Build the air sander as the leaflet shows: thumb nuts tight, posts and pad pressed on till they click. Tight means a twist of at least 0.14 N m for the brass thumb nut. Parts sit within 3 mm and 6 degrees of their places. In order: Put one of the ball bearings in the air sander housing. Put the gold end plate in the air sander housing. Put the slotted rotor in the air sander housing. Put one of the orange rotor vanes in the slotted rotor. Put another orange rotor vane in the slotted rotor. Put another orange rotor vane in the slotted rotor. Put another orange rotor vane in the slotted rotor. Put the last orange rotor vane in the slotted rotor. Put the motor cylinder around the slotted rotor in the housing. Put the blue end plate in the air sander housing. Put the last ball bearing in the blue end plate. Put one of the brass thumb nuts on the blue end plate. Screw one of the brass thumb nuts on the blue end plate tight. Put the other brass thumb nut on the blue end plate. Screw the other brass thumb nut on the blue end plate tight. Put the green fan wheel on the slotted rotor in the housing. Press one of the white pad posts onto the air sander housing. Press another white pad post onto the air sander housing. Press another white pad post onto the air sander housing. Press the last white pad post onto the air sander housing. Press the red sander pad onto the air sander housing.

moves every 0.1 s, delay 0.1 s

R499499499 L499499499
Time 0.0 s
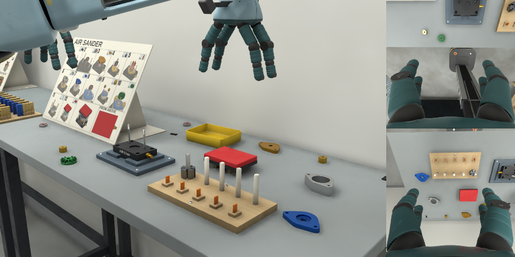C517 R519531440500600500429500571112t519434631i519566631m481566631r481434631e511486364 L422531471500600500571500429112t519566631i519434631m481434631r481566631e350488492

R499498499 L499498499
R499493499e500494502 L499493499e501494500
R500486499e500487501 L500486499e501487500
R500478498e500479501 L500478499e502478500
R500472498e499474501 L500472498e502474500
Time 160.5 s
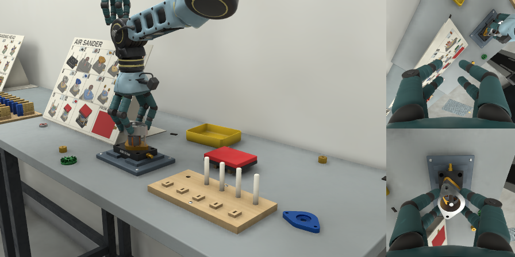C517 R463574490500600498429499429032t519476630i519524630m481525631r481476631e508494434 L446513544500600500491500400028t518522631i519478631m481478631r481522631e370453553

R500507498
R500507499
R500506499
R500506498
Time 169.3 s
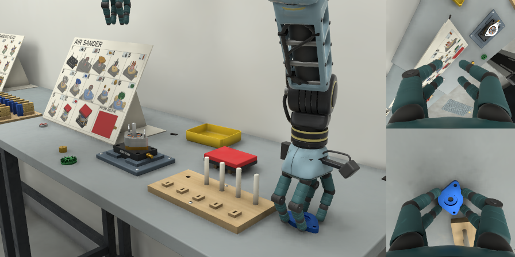C517 R548592413500600500422500438034t519476632i519526631m481526631r481475631e518478374 L447512544500600500491500400028t518522631i519478631m481478631r481522631e370453553

Rt499512495i500482494m500482494r500516495
Rt499522490i500466485m500466485r500532486
Rt499529485i500457476m500457475r500541476
Rt500522490i500466482m500465481r500533481
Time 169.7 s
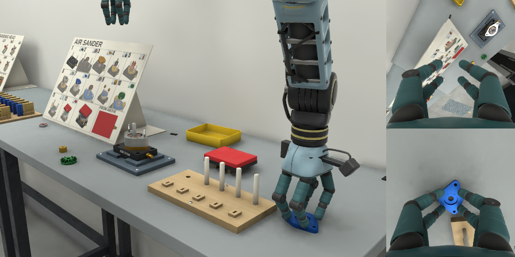C517 R548591413500600500422500438022t519481629i519520629m481520630r481481630e518478373 L446512544500600500491500400028t518522631i519478631m481478631r481522631e370453553

Rt499523489i500466481m500465480r500534480
Ri500465480m500464479r500535479
Ri500464480
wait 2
R499495499500499500500
R499486500500497500500
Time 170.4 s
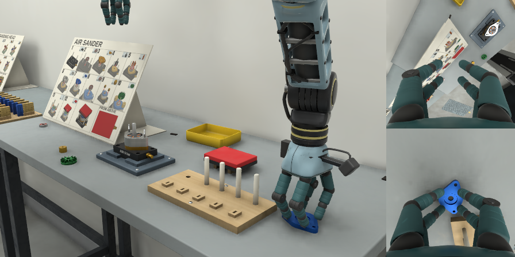C517 R548591413500600500422500438022t520482629i519520629m481520630r481481630e518478373 L447512544500600500491500400028t518522631i519478631m481478631r481522631e370453553

R498471501500491500500
R496458502500485500500t499518492i500471486m500470485r500529485
R493451505500479500500r500528485
R489451507500476500500t499521490i500467482m500467482r500532482
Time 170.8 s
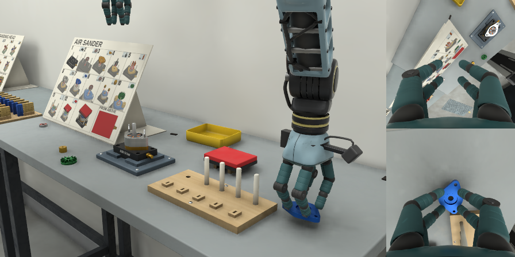C517 R547582414500600500429500430022t520482629i519520630m481520630r481481630e516472367 L447512544500600500491500400028t518522631i519478631m481478631r481522631e370453553

R486456511500475500500t499523489i500464480m500463479r500535479
R484461514500475500500
R482466517500474501500
R479471518500474501500
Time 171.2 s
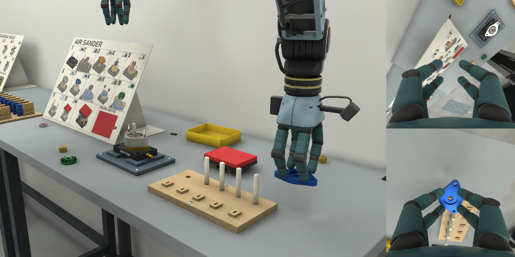C517 R543568417501600500451500413022t520482629i519520630m481520630r481481630e514468362 L447512544500600500491500400028t518522631i519478631m481478631r481522631e370453553

R477476519500474501500
R475480520500475500500
R475484521500475500500
R475487522500475500500
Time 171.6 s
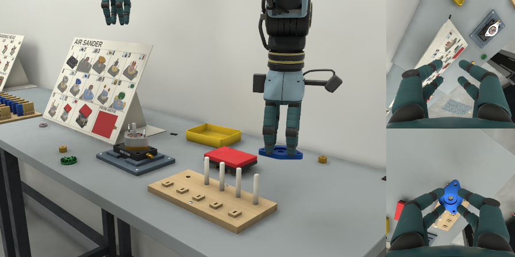C517 R536560424501600500478500402022t520482629i519520630m481520630r481481630e513467361 L447512544500600500491500400028t518522631i519478631m481478631r481522631e370453553

R475491522500474501500t498518492i500471485m500470485r500529485
R475493522500474501500t498515494i500475489m500474488r500525488
R475495521500475501500
R475496521500475500500
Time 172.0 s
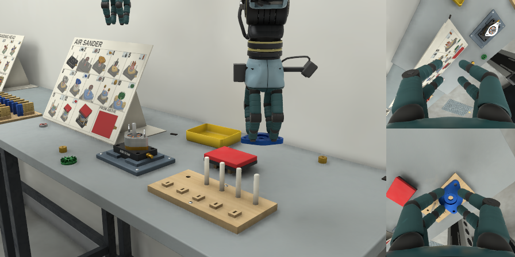C517 R528557431500600500507500400022t520482629i519520630m481520630r481481630e515468364 L447512544500600500491500400028t518522631i519478631m481478631r481522631e370453553

R476497520500475500500
R476497521500475500500e510502517
R476497520500475500500t499517493i500473487m500472487r500527487
R476497520501475500500t499515494i500474489m500474488r500525488
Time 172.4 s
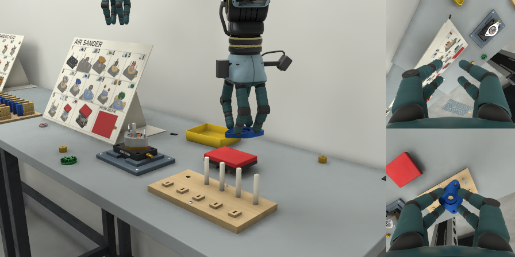C517 R521557438500600500535500406023t520482629i519520630m481520630r481481630e518469369 L447512544500600500491500400028t518522631i519478631m481478631r481522631e370453553

R476497520501474500500
R476497520501474501500t498517493i500473487m500472487r500527487
R477497520500474500500t498515494i500474488m500474488r500525488
R478497519500476500500t498518492i500471485m500470485r500529485
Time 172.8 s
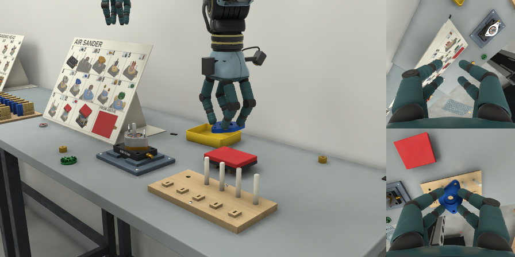C517 R513556445500600500560500420023t520482629i519521630m481520630r481481630e521470375 L447512544500600500491500400028t518522631i519478631m481478631r481522631e370453553

R484498513500483500500t499521490i500467482m500467482r500532482
Rt499516494i500474488m500474488r500525488
R496499502
hold
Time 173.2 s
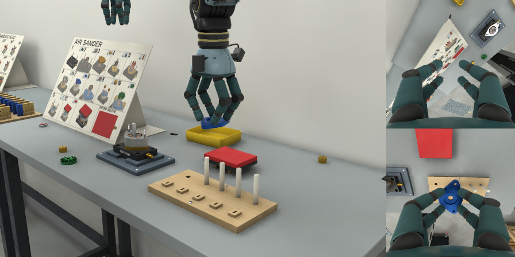C517 R509555449500600500574500433023t520482629i519521630m481520630r481481630e522471379 L447513544500600500491500400028t518522631i519478631m481478631r481522631e370453553

hold
hold
R492499506500492500500
R485498512500484500500
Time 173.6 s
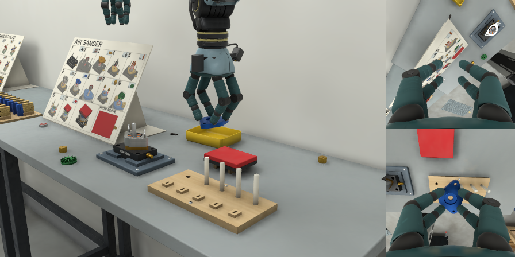C517 R508555449500600500574500433023t520482629i519521630m481520630r481481630e522471380 L447512544500600500491500400028t518522631i519478631m481478631r481522631e370453553

R479497518500477500500
R477497520500475500500e507501529
R476497521500475500500t498517493i500472487m500472487r500527487e506503530
R476497520500475500500e505503530
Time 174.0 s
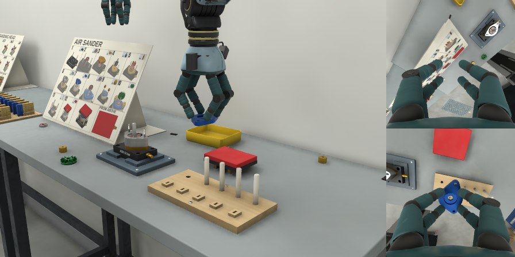C517 R502555455500600500588500453023t520482629i519521630m481520630r481481630e524472388 L447513544500600500491500400028t518522631i519478631m481478631r481522631e370454553

R475497520500475500500t498515493i500474488m500474488r500525488e504503530
R475497520501474500500t499515494
R475497521501474500500
R475497521501475500500t499517493i500472487m500472487r500527487
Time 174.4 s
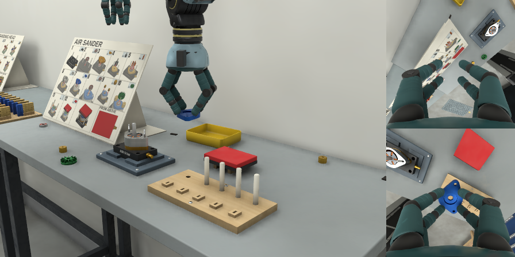C517 R494554461500600500598500480023t520482629i519521630m481520630r481481630e525473398 L447512544500600500491500400028t518522631i519478631m481478631r481522631e370453553

R475497522500475500500t498519491i500469484m500469484r500530484
R474497522500475500500t498518492i500470485m500470485r500529485
R473497523500475500500t498515494i500474488m500474488r500525488
R472497524501474500500
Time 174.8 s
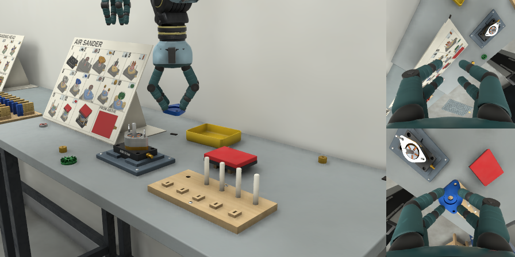C517 R486553469500600500600500508023t520482629i519521630m481520630r481481630e525475409 L447513544500600500491500400028t518522631i519478631m481478631r481522631e370453553

R471497525501474501500
R471498525500475501500t499517493i500472487m500472487r500527487
R469500526500475500500t499515494i500474488m500474488r500525488
R468503528500475500500t498518492i500470485m500471485r500529485
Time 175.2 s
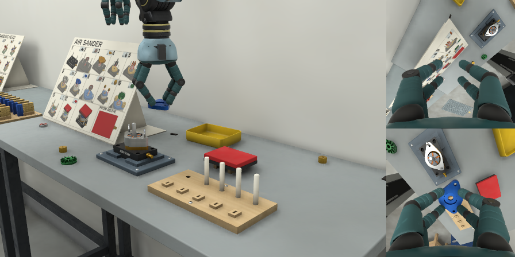C517 R477553477500600500593500537023t520482629i519521630m481520630r481481630e522476421 L447512544500600500491500400028t518522631i519478631m481478631r481522631e370453553

R466509529501475500500t498521490i500467482m500467482r500532482
R466514529501476500500t498523489i500463479m500464479r500535479
R472521523501479500500
R480525516501483500500
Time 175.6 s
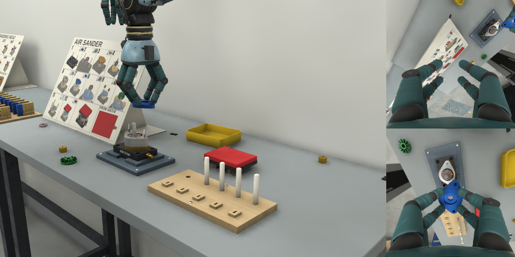C517 R467556487500600499579500561023t520482629i519521630m481520630r481481630e515479435 L447513544500600500491500400028t518522631i519478631m481478631r481522631e370453553

R490524507501489500500
R496518502
R500511499
hold
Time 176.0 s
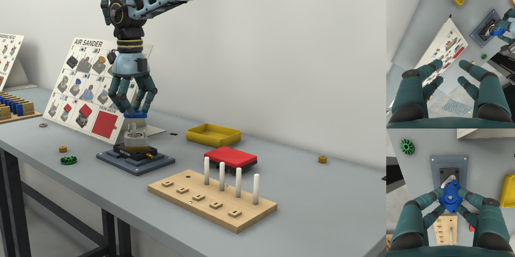C517 R463563490500600500571500570023t520482629i519521630m481520630r481481630e512482438 L446513545500600500491500400028t518522631i519478631m481478631r481522631e370453553

Rt498518492i500470485m500470485r500529485
Rt498515494i500474488m500474488r500525488
hold
hold
hold
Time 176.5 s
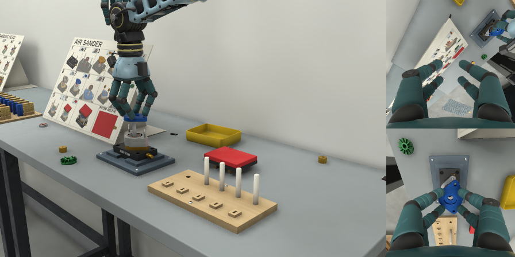C517 R463564490500600500571500570023t520482629i519521630m481520630r481481630e512482438 L446513544500600500491500400028t518522631i519478631m481478631r481522631e370453553

R500499498
R501499497
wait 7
R499500499500499501500
R498501498501496501500
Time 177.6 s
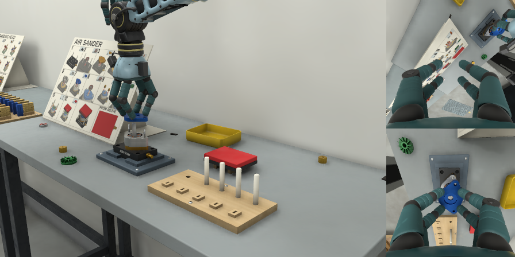C517 R463564490500600500571500570023t520482629i519521630m481520630r481481630e512482437 L446513544500600500491500400028t518522631i519478631m481478631r481522631e370453553

R498501498501495501500
R498502498
R499502498
R499504498
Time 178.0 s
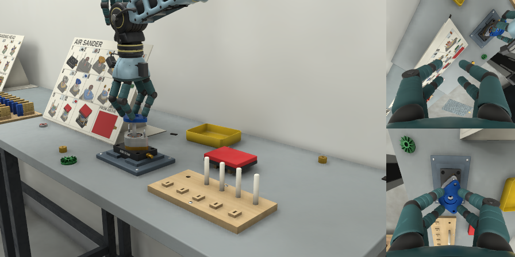C517 R463565490499600501568500573023t520482629i519521630m481520630r481481630e512482437 L447513544500600500491500400028t518522631i519478631m481478631r481522631e370453553

R500506498
R500507498
R500507498
R500507498
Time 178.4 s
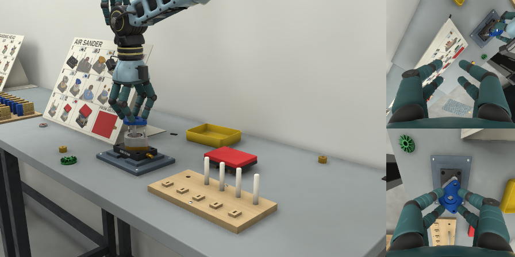C517 R463567490499600501568500574023t520482629i519521630m481520630r481481630e512483437 L446513544500600500491500400028t518522631i519478631m481478631r481522631e370453553

R499507499
R500507499
R500507499501500500500
R500507499
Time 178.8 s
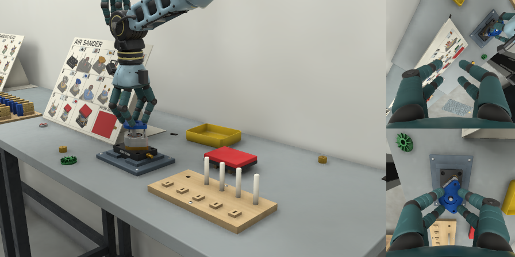C517 R463569490499600501568500574023t520482629i519521630m481520630r481481630e511485437 L447513544500600500491500400028t518522631i519478631m481478631r481522631e370453553

R500507499
R500507498
R500507498
R500507498
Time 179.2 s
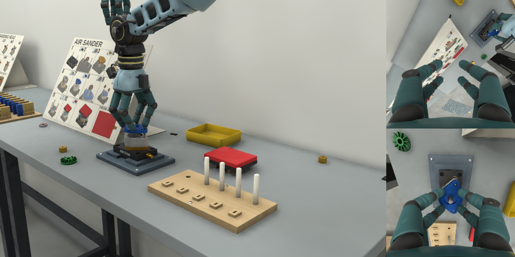C517 R463572490499600501568499574023t520482629i519521630m481520630r481481630e510486437 L447513544500600500491500400028t518522631i519478631m481478631r481522631e370453553

R499506499
R499505499
hold
hold
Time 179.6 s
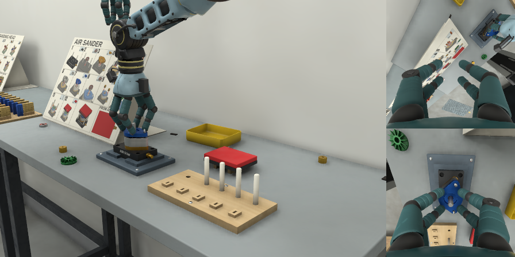C517 R463574490499600501568500574023t520482629i519521630m481520630r481481630e510487438 L447513544500600500491500400028t518522631i519478631m481478631r481522631e370453553

hold
Rt499515494
Rt499512495i500478490m500478490r500521490
Rt499502499i500491497m500491497r500508497
Rt499492502i500505501m500506501r500494501
Rt499488502i500510501m500510501r500489501
Rt499488501i500511501m500512501r500487501
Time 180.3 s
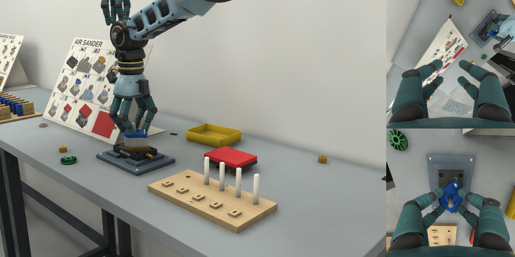C517 R463574490499600501568499574027t519478630i519521630m481521630r481480630e510487438 L447513544500600500491500400028t518522631i519478631m481478631r481522631e370453553

Rt499494500i500508501m500510501r500491501
Ri500503500m500504500r500497500
Rm500501500
Rm500499500
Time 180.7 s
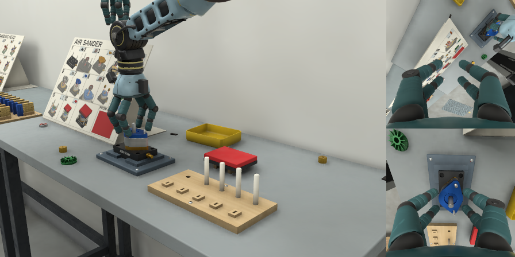C517 R462574490499600501568499574044t518470631i519530631m481531631r481470631e510487438 L447513544500600500491500400028t518522631i519478631m481478631r481522631e370453553

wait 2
R500493498r500499500 L492502500t500505500i500495500m500495500r500505500
R500485498 L483506503500499500500
R501472498m500501500 L470513506500498500500m500496500r500504500
R502461498 L458518510500497500500
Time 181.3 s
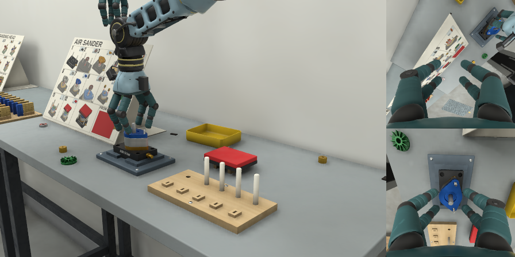C517 R463570490499600502568499574044t518470631i519530631m481530631r481469631e511485437 L442514546500600500492500400037t518527631i519474631m481473631r481527631e366455553

R506449496 L444523513500495500500
R512443493 L434527516500494500500
R523448487499500500500 L427531517500493501500
R533458481 L424532518500492501500
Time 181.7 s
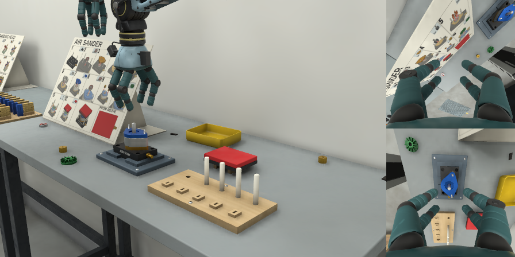C517 R466553488499600502568499574044t518470631i519530631m481531631r481469631e517476433 L423523551501600500498500400038t518527631i519473631m481473631r481527631e346459548

R547473475 L423533518500491501500
R557486470 L423533518500490501500
R567496465 L425535518500490501500e451508455
R572501463 L429539517500491501500
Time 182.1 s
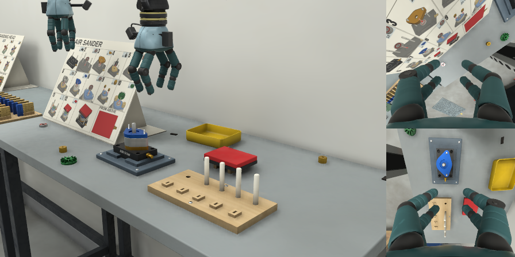C517 R483547480499600502568499574044t518470631i519530631m481531631r481469631e524470417 L398534557501600500508499400038t518527631i519473631m481473631r481527631e326463534

R574503462498500499500e509488442 L437549515501491501500
R572504462 L447560513501491501500
R567504465 L459570510501491501500
R561504469 L470574507501492501500
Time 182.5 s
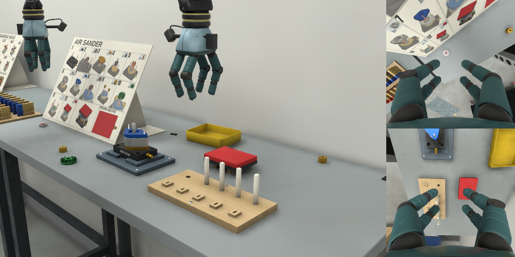C517 R506548468499600501568500574044t518470631i519530631m481531631r481469631e526467398 L379552562501600500518499402038t518527631i519473631m481473631r481527631e320464527

R551503474 L481572504501494501500
R542502478 L489566502501495500500
R531501483 L495556501
R522501487 L497546499501497499500
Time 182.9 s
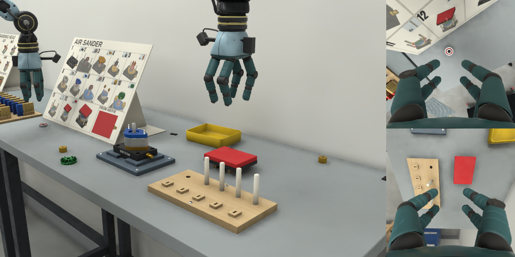C517 R521549461499600500567500574044t518470631i519530631m481531631r481469631e525466389 L374575563500600499525500403038t518527631i519473631m481473631r481527631e328466535

R512500492 L499533499
R506500495 L500521499
L501511499
hold
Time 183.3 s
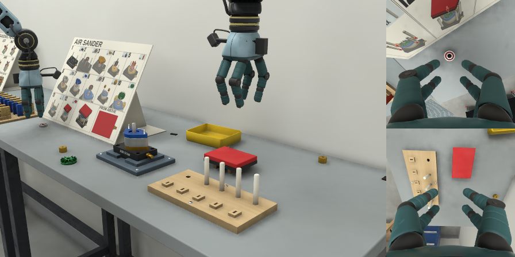C517 R525549459500600500568500574044t518470631i519530631m481531631r481469631e525466387 L374584563500600500526500403038t518527631i519473631m481473631r481527631e333468539

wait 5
L500499499
hold
hold
L500499498
hold
hold
L500499499
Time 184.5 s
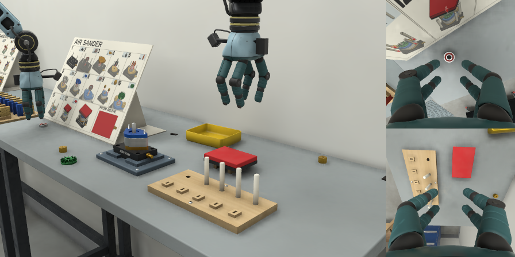C517 R525549459500600500568500574044t518470631i519530631m481531631r481469631e525466387 L374584563500600500526500403038t518527631i519473631m481473631r481527631e333468540

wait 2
L499506500
L499512501500500501500
L499517502
L499518502e512512506
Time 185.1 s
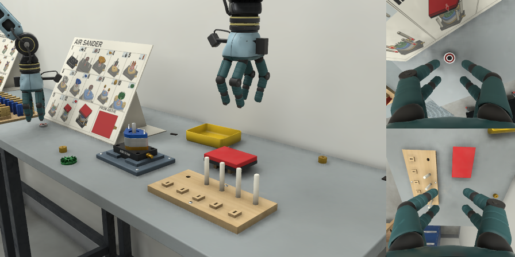C517 R525549459500600500568500574044t518470631i519530631m481531631r481469631e525466387 L374587564500600500526500403038t518527631i519473631m481473631r481527631e336469541

L500516501
L499512499
L500507499
hold
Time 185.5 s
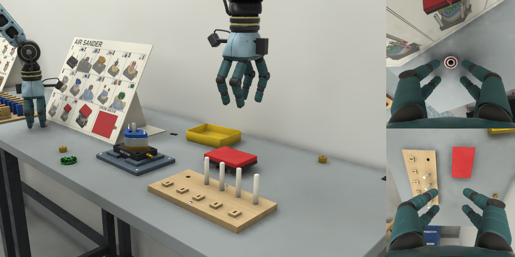C517 R525549459500600500568500574044t518470631i519530631m481531631r481469631e525466387 L374592564499600500526500403038t518527631i519473631m481473631r481527631e338472542

hold
Lt500495500i500506500m500505500r500495500
hold
Lt500495500i500506500m500505500r500495500
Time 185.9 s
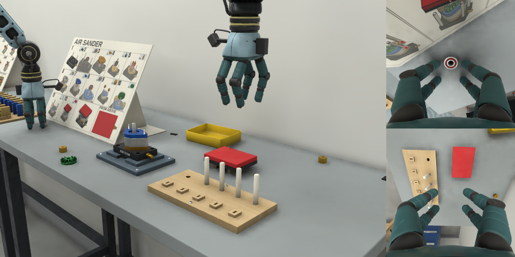C517 R525549459500600500568500574044t518470631i519530631m481531631r481469631e525466387 L374592564499600500526500403031t518524631i519476631m481476631r481524631e339473542

Lt500495500i500506500m500505500r500495500
Lt500495500i500506500m500505500r500495500
Lt500495500i500506500m500505500r500495500
Lt500501500i500501500m500505500r500495500
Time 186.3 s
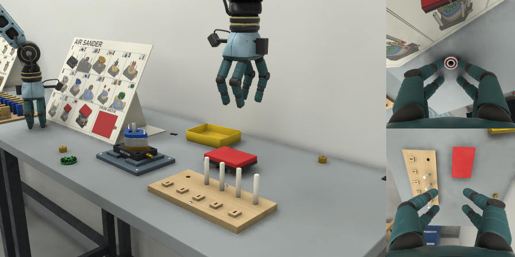C517 R525549459500600500568500574044t518470631i519530631m481531631r481469631e525466387 L374592564500600500526500403022t518519631i519481632m481481631r481519631e339473542

Lt500501500m500505500r500495500
Lm500505500r500495500
Lm500505500r500495500
Lm500505500r500495500
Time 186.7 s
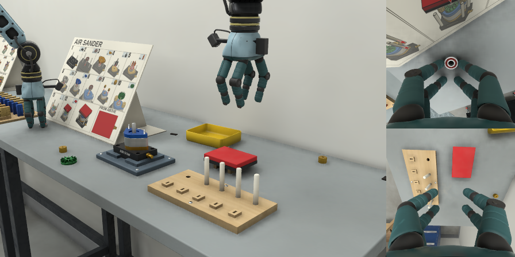C517 R525549459500600500568500574044t518470631i519530631m481531631r481469631e525466387 L374592564500600500526500403023t518521631i519481632m481487631r481513631e339473542

Lm500505500r500495500
Lm500505500r500495500
Lm500505500r500495500
Lt500497499i500506498m500503498r500497498
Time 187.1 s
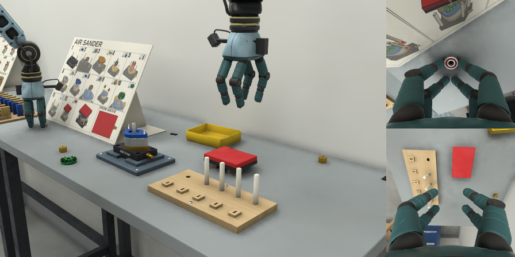C517 R525549459500600500568500574044t518470631i519530631m481531631r481469631e525466387 L374592564500600500526500403023t518521631i519481632m481493631r481507631e339473542

Lt500491497i500514495m500511494r500489494
Lt500486495i500522491m500518490r500482490
Li500521491
Lt500493498i500512496m500511495r500489495
Lt500495499i500510496m500512494r500488494
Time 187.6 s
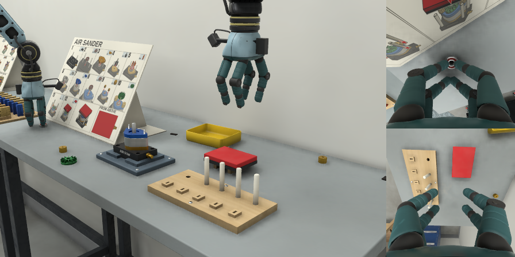C517 R525549459500600500568500574044t518470631i519530631m481531631r481469631e525466387 L374592564500600500526500403008t519514629i519489629m481494630r481506630e338472542

Lt500494498i500511495m500514493r500486493
Li500512495m500515492r500485492
Lt500493497i500514494m500516491r500484491
Lt500492497i500515493m500517491r500483491
Lt500491497i500516493m500518490r500482490
L499497499t500490496i500517492m500519489r500481489
L499490499
L500476498500501500500
L502461497500502500500
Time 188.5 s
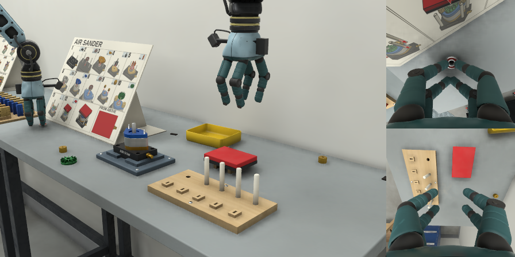C517 R525549459500600500568500574044t518470631i519530631m481531631r481469631e525466387 L374590564500600500526500403008t518514629i519489629m481495630r481505630e336471541

L507449492500503500500
L513440487499504500500
L522439479499504500500
L531443471499505500500
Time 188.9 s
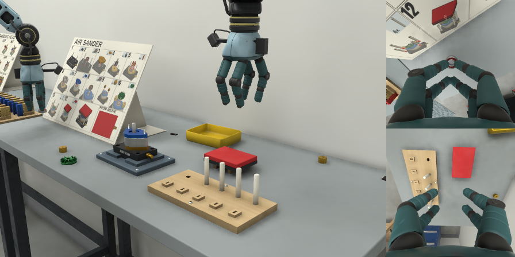C517 R525549459500600500568500574044t518470631i519530631m481531631r481469631e525466387 L377574562500600500523500403008t518514629i519489629m481495630r481505630e327465535

L540454463500505500500
L547466457500506501500
L552478453500506501500
L554486450499507500500
